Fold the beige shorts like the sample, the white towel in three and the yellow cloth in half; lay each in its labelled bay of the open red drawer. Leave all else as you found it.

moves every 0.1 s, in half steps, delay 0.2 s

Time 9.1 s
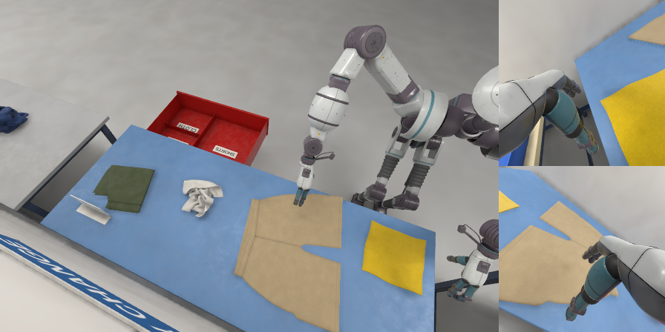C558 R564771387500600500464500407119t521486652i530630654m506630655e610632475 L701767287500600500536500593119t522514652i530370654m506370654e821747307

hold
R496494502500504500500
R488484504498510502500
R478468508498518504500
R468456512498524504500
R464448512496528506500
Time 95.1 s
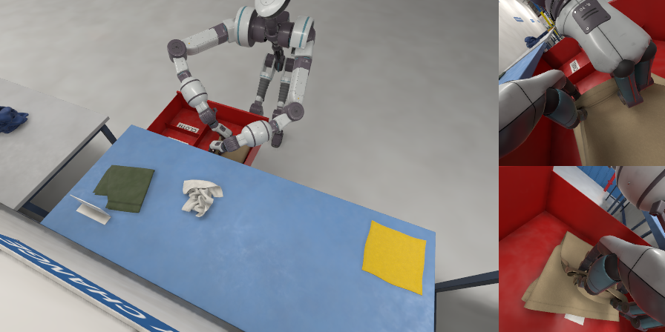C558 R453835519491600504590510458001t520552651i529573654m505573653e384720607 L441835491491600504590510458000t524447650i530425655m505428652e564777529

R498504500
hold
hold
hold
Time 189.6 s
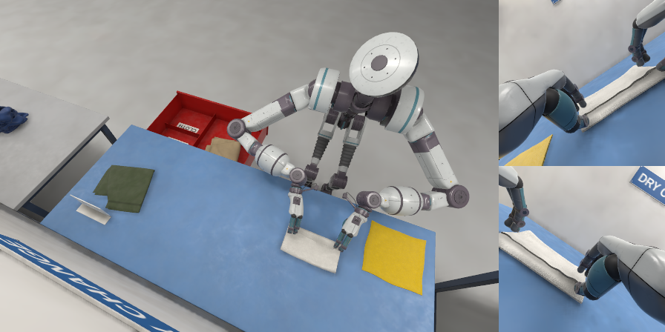C558 R551791347487582445481443420025t521535653i530581655m506581654e482765482 L602791327468582453545557569021t521463653i530421654m506421654e747776381

R512482526t500499500i500501500m500501500e494488506 L508482516t500501500i500499500m500499500
R510476522t500496500i500504500m500504500 L506478514t500504500i500496500m500496500
R508476516t500494500i500506500m500506500 L504476510t501506500i500494500m500494500
R504484508m500506500 L500484506t501509500i500492500m500492500
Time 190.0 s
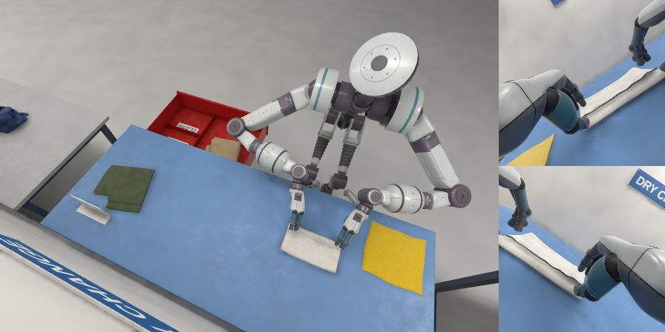C558 R553788352487582445481443420032t521532653i530584655m506584655e481763484 L604788330468582453545557569027t521466653i530418654m506418654e748774381

Rm500504500
Rt500498500 Lt500504500
hold
R500500498
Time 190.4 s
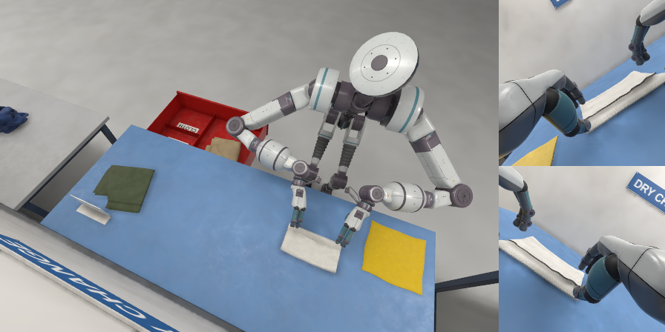C558 R554785354487582445481443420043t521526653i530590655m506590655e481763484 L604785331468582453545557569043t522474653i530410655m506410654e748774380

R500500494504502500500t500498500i500501500m500501500 L498500498504500496500t500501500i500499500m500498500
R500500490508502498500 L494500494508502494500m500499500
R500500484514504496500t500497500i500503500m500503500 L488498490512504492500t500503500i500497500m500497500
R500498482518506494500t501499500i500501500m500501500 L486500488516504488500t500501500i500499500m500499500
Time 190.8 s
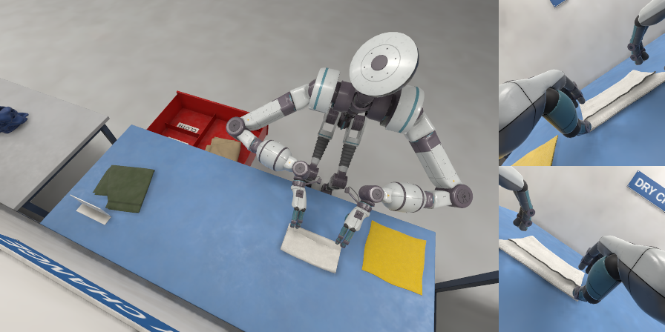C558 R554785353487583446480445419045t521525653i530591655m506591655e481763483 L604785331470584454546555570045t521475653i530410655m506409654e748774380

R504498480522506494500t501496500i500504500m500504500 L486500488518504488500t500504500i500496500m500496500
R502498480522506494500t500499500i500501500m500501500e506488448 L486500488518504488500t500501500i500499500m500499500
R504500480522506494500t500496500i500504500m500504500e508488448 L484498488518504488500t500504500i500496500m500496500
R502500480520508496500t500499500i500501500m500501500e510490450 L484498488518504486500t500501500i500499500m500499500
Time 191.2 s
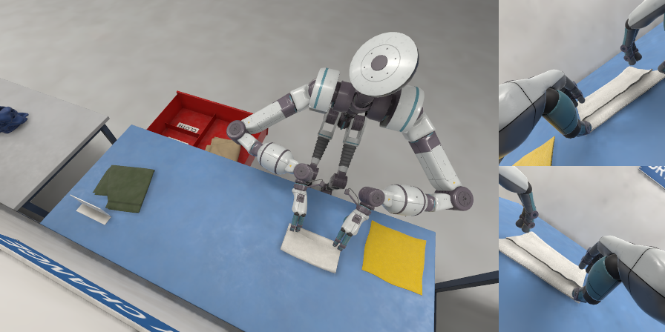C558 R554786349489591460474459413052t521522653i530594655m506594655e482762473 L601786329476591466553542574052t521478653i530406655m506406655e742769373

R500504478520506494500t500496500i500504500m500504500 L486504488518504486500t500504500i500496500m500496500
R498508480520506494500t500499500i500501500m500501500 L486510488518502488500t500501500i500499500m500499500
R500512480522506494500t500496500i500504500m500504500 L486512488518502488500t500504500i500496500m500496500
R500514482520504494500t500499500i500501500m500501500 L488514488516502488500t500501500i500499500m500499500e472484476
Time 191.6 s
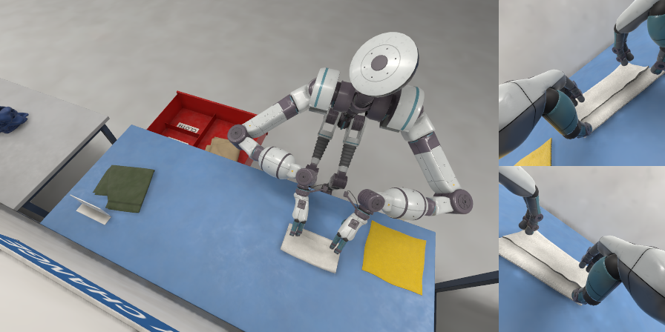C558 R555787345491596474469473409057t521519653i530597655m506597655e485760463 L598787327484596479558526577057t521481653i530403655m506403655e735766367

R500518486516502494500t500496500i500504500m500504500 L492518492512502490500t500504500i500496500m500496500
R498520494510502496500t500495500i500505500m500505500 L496520496508502492500t500505500i500495500m500495500
R498518498506502498500 L498516498506500496500
R500514500 L500514500
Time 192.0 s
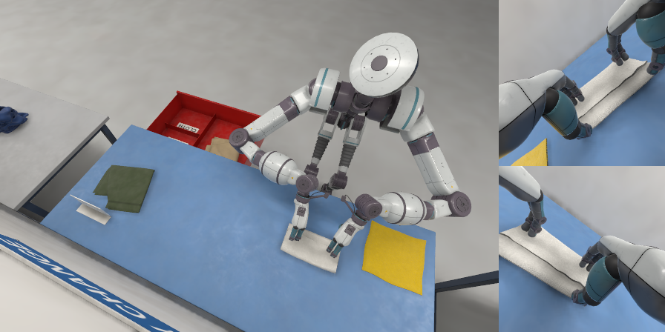C558 R554791343494599486466485407064t521516653i530601655m506601655e487760458 L596791326491599488561515578064t521484653i530400655m506399655e730764363

hold
hold
R500500500
L500500500
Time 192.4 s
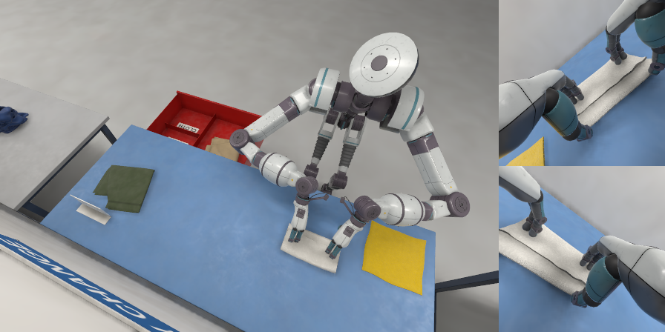C558 R555793343495599487465486407070t521513653i530603655m506603655e487761458 L596793326492599489560513579069t521487653i530397655m506397655e730765364

R500502500502500498500 L500502500
R500508500 L500508500502500498500
R500514500504500496500 L500514500504500496500
R500516500 L500516500
R498512500 L500514500
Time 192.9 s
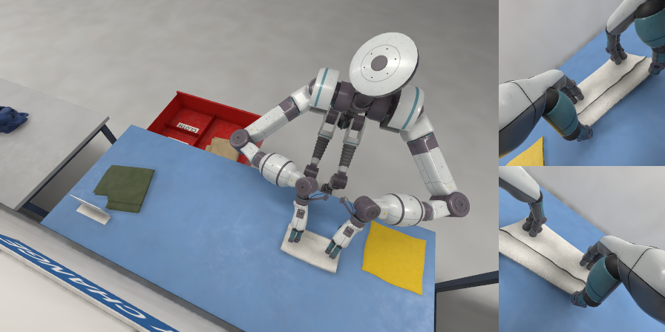C558 R555794343496599489465488407070t521513653i530603655m506604655e487761458 L596794326493599490560512579070t521487653i530397655m506396655e730765364

R500510502 L500510500
R500508500 L500508500
Rm500499500 Lt500501500
Lt501501500
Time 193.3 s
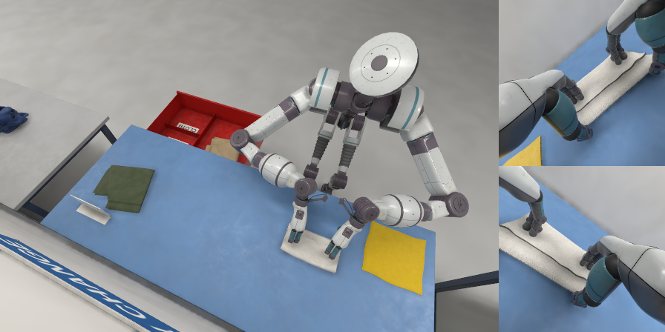C558 R555796343497599489465489407070t521514653i530604655m506604655e488762458 L596796326494599491561511579069t521486653i530397655m506396654e729766364

R500508500t501499500
Lt501502500m500501500
L500508500
R500506498i499499500
Rt501498500
Rt501501501i500498500m500498500 Lt501500500i500502500m500502500
R500506502t501503500m500499500 L502510502t501497500m500501500
R500508504t501508500i500496500m500498500 L502508504500500502500t501492500i500505500m500503500
R502508504t501516498i500491499m500495499 L504508504t501484499i500510499m500505499
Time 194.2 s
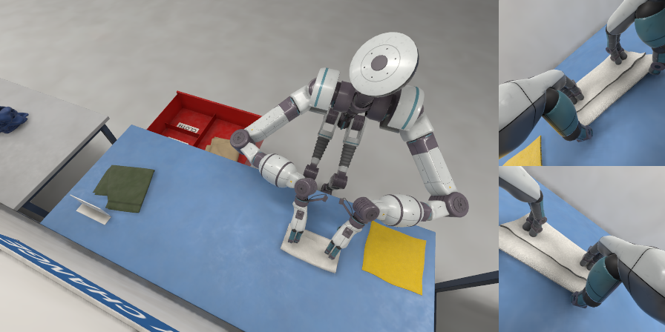C558 R555796343497599490465489407070t521513653i530603655m506603655e488763458 L596796326494599491561511579069t521486653i530397655m506397654e729766364

R502506502498500502500t502525496i500484498m500491498 Lt501483498i500511499m500507499
R502506502t502526495i500482497m500489498 L502508502498500500500t501480497i500514499m500509499
R500506504t501516497i500486498m500490499 L502506504t500507501i500500501m500500501
R500506506500500500500t500503501i500493500m500493501 L504506506t499508502i500498501m500499501
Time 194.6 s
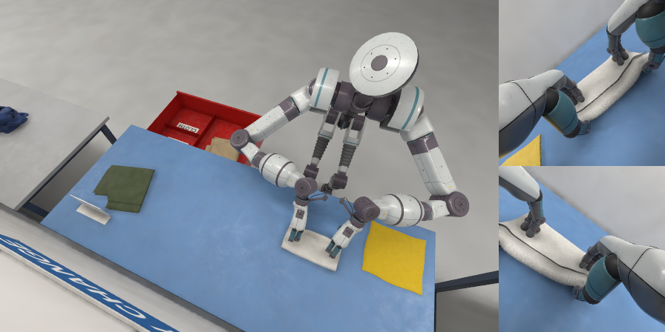C558 R555796344496599489465488407042t523532651i530592654m506597653e488763459 L597796326493599491561512579047t522471652i530406654m506402653e730766364

R502506506498500500500t499497502i500498501 L506508504500500502500t499507502i500499501m500499501
R502506504t499492502i500502501m500499501 L504510504t500501500i500501500
R502506504t499490502i500504501m500500501 L504510504t500503500
R500506504500500500500t499486502i500507501m500503501 L504510502498500500500m500505500
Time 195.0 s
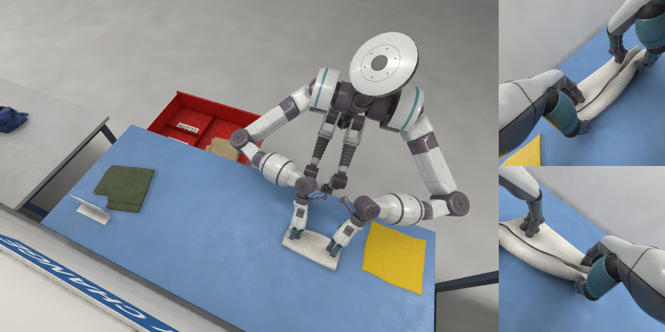C558 R555796345496599487465486407028t523539651i530585654m506590654e487763460 L597796328491599489561514578047t521472653i530407655m506403654e732766365

R500506504t499488502i500507501 L504508502t500499501i500503500m500501500
Ri500506501 Lt500495500i500506499m500502500
R500508502t499493501i500505501
Rt499493501 Lt500498500
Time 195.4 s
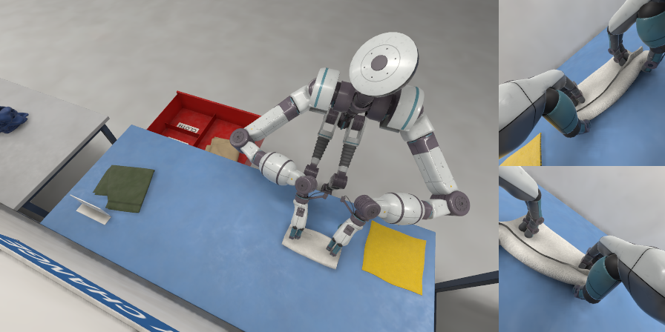C558 R555796346496599486465485407043t522528653i530591654m506592654e487763461 L598796328491599488561515578044t522470653i530409655m506404655e733767366

Rt499492501m499501500 Li499502500
Lt500501500
R500510500500500502500t499492501i500501500
L502508498500498500500t500502500i500501500
R500510500t499492500i500500499
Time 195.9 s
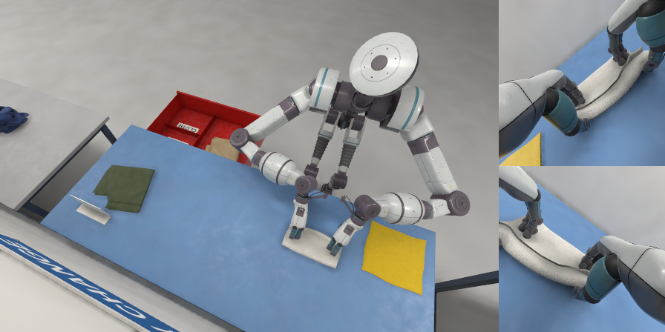C558 R555796346496599486465486407047t522526653i530594655m505593654e487763461 L598796328491599488561515578041t522469653i530411654m506405654e733767366

R500508500500500502500t499497500i500498499m500499500 L502508500500498500500t500501500
Rt500501500i500497500 L500508498t500499500i500502500m500501500
R500508498t501511499i500493500m501497500 L500510496500498502500t500497500i500504500m500502500
R498508496498500502500t501520496i500487498m501494499 L498508496498498502500t501490498i500508498m500504499
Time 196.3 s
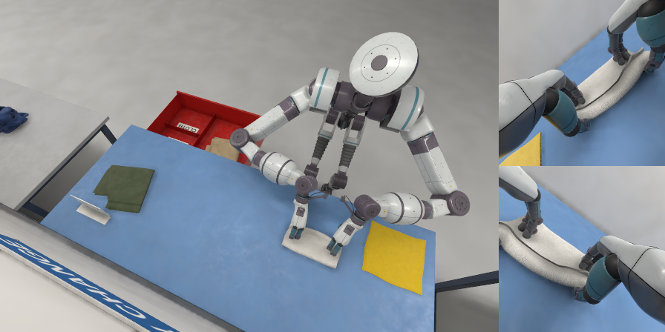C558 R555796346495599486465485407049t521524653i530593654m505593654e487763460 L598796328491599488560515578041t521469652i530411654m506405654e733767366

R498508494t502527493i499483496m501491498 L500508496498500502500t502481496i500513497m500507498
R498506496496500502500t502522494i499484496m500491498 L498508496498500502500t502478494i499516496m500509498
R500506498496500502500t501514496i500488497m500492498 L500506496496500502500t501482495i499513497m500507499
R500506498496500502500t500509498i500491498m500494499 L500506498496500502500t501488496i500511497m500506499
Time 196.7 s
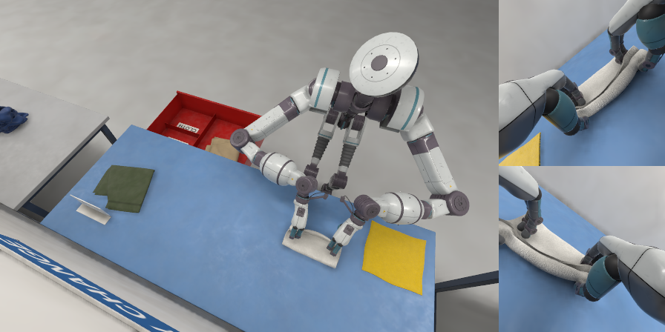C558 R555796345494599485465484408016t523546649i530580652m506586653e487764461 L597796328489599487560517578022t523457650i530418653m506410653e733768367

R498506498496500502500i500491498m500495500 L500508498496500502500t501489497i500511498m500505500
R498508498496500502500t500509498i500490498m500495500 L500508496496500502500i500512497m500506499
R498508496494500502500t500511497i500489497m500494499 L500508496496500502500t501488496i500512497
R498508496494500502500i500488497m500494499 L500508496496498504500t501487495i500513496m500506499
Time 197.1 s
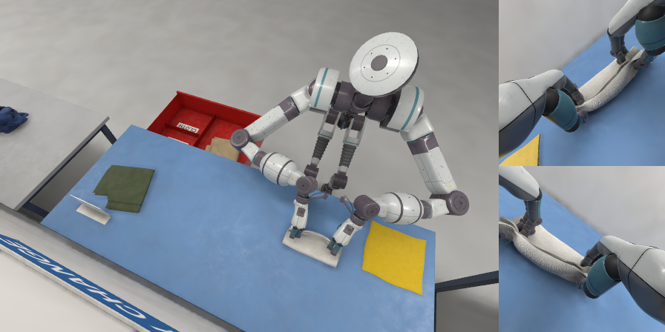C558 R555797344492598481466480408008t523550649i530577652m506580652e487765462 L597796327487598484559521578011t523451649i530422653m506416653e734769367

R498508496494500502500t500512496i500487497m500494499 L500508496496498504500t501486495m500506499
R498508496494500502500t500513496i500487496 L500510496496500504500i499513496
R498510496494500502500i499487495m500494498 L500510496496500504500i499514496
R498510498t501515495i499486495m500493498 L500508496496500502500t501486495m500505499
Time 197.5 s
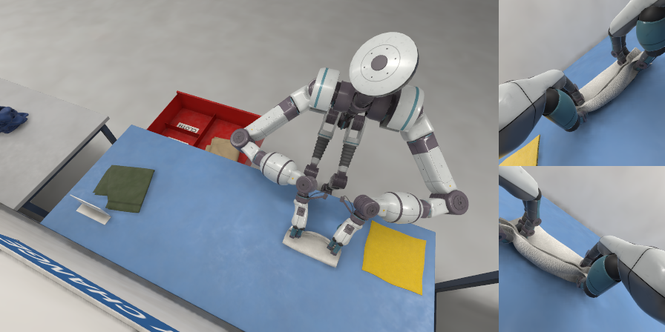C558 R555796344491597477466475409006t524550649i530575653m506577653e488766463 L596796327485597480558525577009t523450649i530423653m506419653e735770369

hold
Lt501485495i500515496m500506499
Ri500485495 Lt501484494i500515495m500506498
L500510498
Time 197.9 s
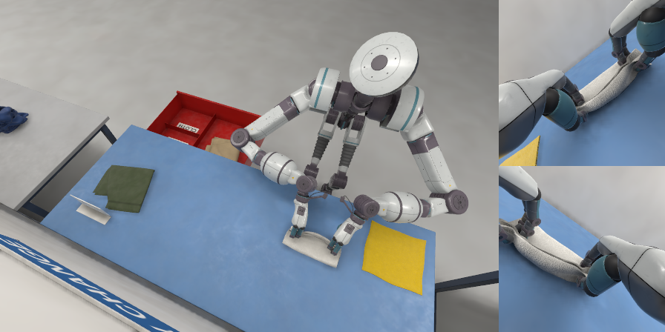C558 R555797344491596474467473410005t523551650i529576654m506577653e488766464 L596796326483596478558528576008t523450650i530424654m506420653e735770369

Rm500493498 Lt501483494i500516495m500506498
Rt501515495
Ri500484495 L500508498
R498508498t501516494m500493497 Lt501482493i499516494m500507498
Rm500492497
Ri500483494 Li499517494
hold
Rt501517493
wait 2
R498498496 L500500496
R498486494m501492497 L498488494
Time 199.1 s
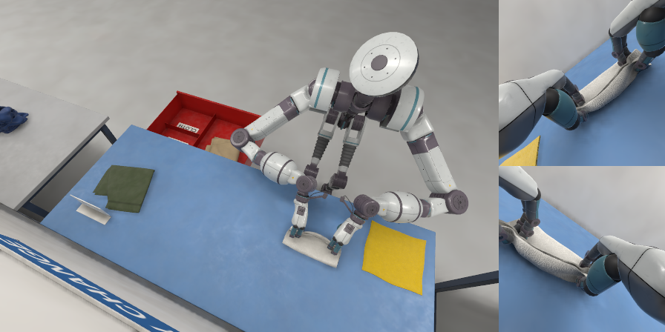C558 R555796344490596474466473410004t524551650i530575654m506576654e488766464 L596796326483596478558528576007t523450651i530425654m505421653e735770369

R496470492 L496470492502500498500
R496456492 L496456492t501481493
R494450490e496476482 L496448488
R494450484e496474478 L494450484
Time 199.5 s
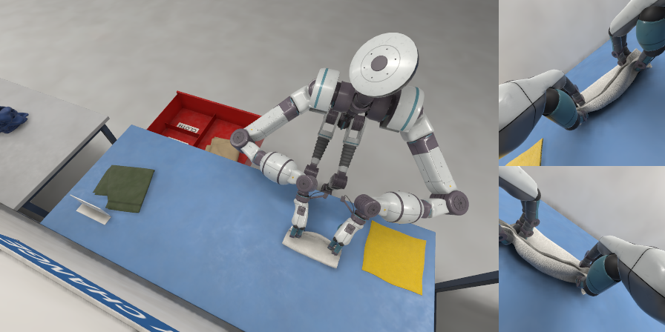C558 R554791342490596475466473410004t524551650i531575654m506575654e487764462 L596791325484596479558527577007t523450651i530425654m506422653e734768367

R490452480e498476478 L492452478i499518494m501506498
R490454478e500480478 L492456478
R490454478e500478478 L492454478
R490452478 L492452478t501480492m500507497
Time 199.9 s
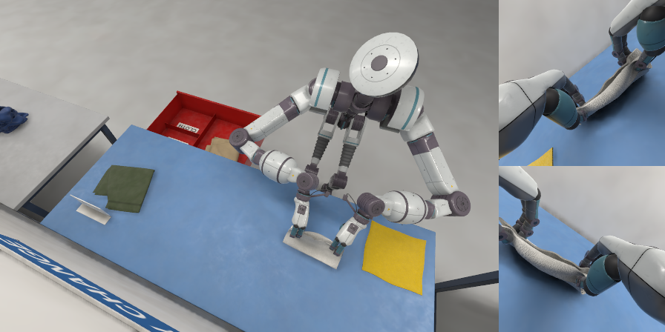C558 R552781339490596475466473410004t524551650i531575654m506575654e487759457 L594781321484596479558527577006t523450651i529425655m506422653e731764363

R490452478 L490454476i500518493e486474480
R488456476 L488456474
R488458474 L488456474m500506498
R488456474 L488456474
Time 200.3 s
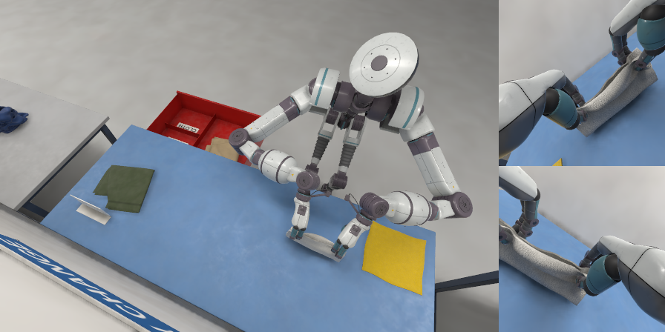C558 R551772334490596475466473410004t524551650i531575654m506575654e486756454 L593772317484596479558527577006t523450651i529425655m506423653e728760360

R488456474 L490456472
R488458476e502476480 L490460474
R490464480e500478484 L490466478
R492474484e500484488 L494474484
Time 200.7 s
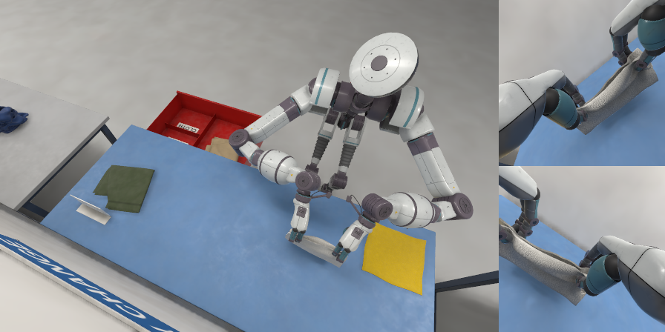C558 R548762328490596475466473410004t524551650i531575654m506575654e487751448 L590762311484596479558526577006t523450651i529425655m505423654e723755356

R496488492
L500494498
L500500500
hold
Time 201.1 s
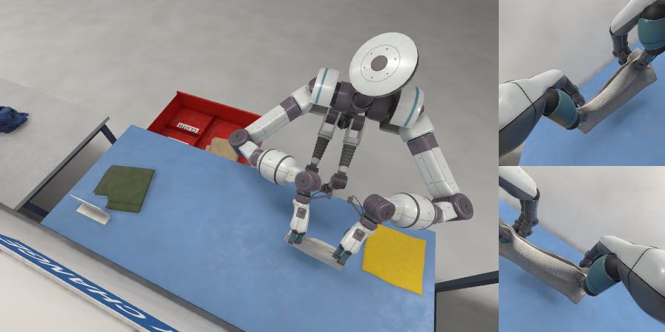C558 R547759326490596475466473410004t524551650i531575654m506575654e487749447 L589759309484596479558526577006t523450651i529425655m505423654e721753355

hold
R500500500
hold
hold
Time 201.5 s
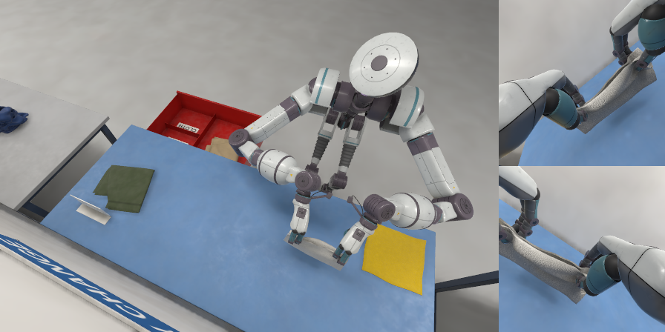C558 R547759326490596475466473410004t524551650i531575654m506575654e487749447 L589759309484596479558527577006t523450651i529425655m505423654e721753355

hold
hold
hold
hold
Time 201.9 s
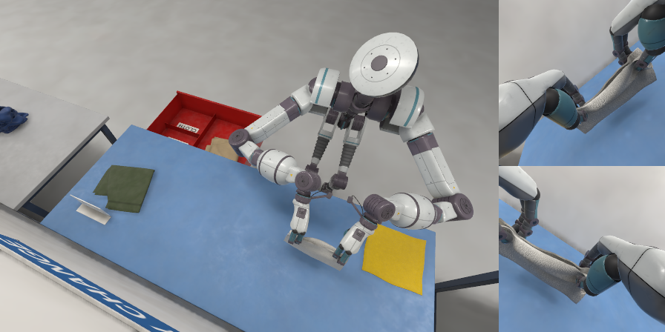C558 R547759326490596475466473410004t524551650i531575654m506575654e487749447 L589759309484596479558527577006t523450651i529425655m505423654e721753355

hold
hold
B498499500
B495495500
